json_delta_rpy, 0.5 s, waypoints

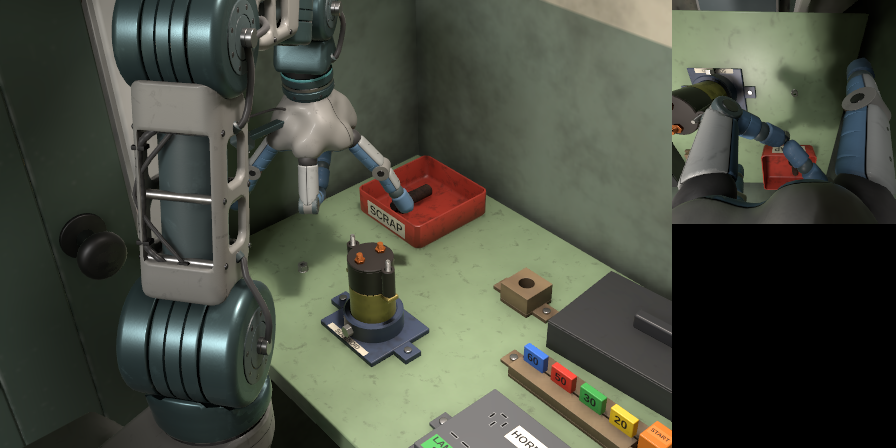R 503 259 107, 1 0 -100, 70 72 1, 4, tips 0 -11 128, 107 0 152, 0 12 128, -106 0 152. Camera -18 -542 767, 45 67 -59, 80 -60 -7

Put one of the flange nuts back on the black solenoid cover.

{"arm": {"position": {"x": -5.2, "y": -40.5, "z": 46.8}, "rotation": {"roll": -0.2, "pitch": 0.3, "yaw": 32.0}, "grip": 0.00, "thumb": {"thumb_x": 0.0, "thumb_y": 2.3, "thumb_z": -2.1}, "index": {"index_x": -4.5, "index_y": 0.0, "index_z": 1.5}, "middle": {"middle_x": 0.0, "middle_y": -3.9, "middle_z": -3.0}, "ring": {"ring_x": 3.0, "ring_y": 0.0, "ring_z": 2.0}}}
